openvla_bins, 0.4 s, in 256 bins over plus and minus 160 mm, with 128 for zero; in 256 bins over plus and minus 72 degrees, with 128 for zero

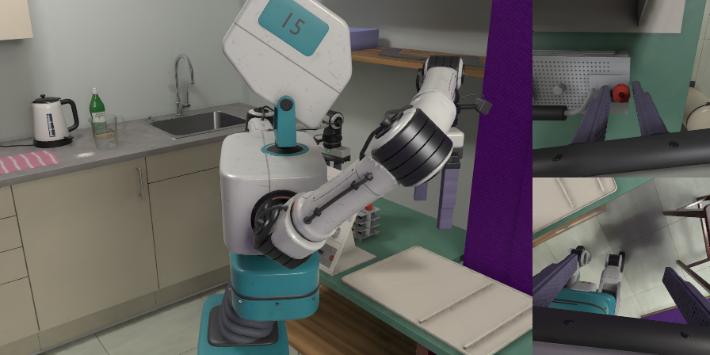R 320 58 1045, 2 94 34, 5 34 -94, 128. L 234 45 1945, 3 94 34, -70 -22 67, 33. Base. Camera 821, -2 -94 -34

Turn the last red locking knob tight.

128 128 128 128 128 128 255 128 128 129 127 80 111 62 128 128 128
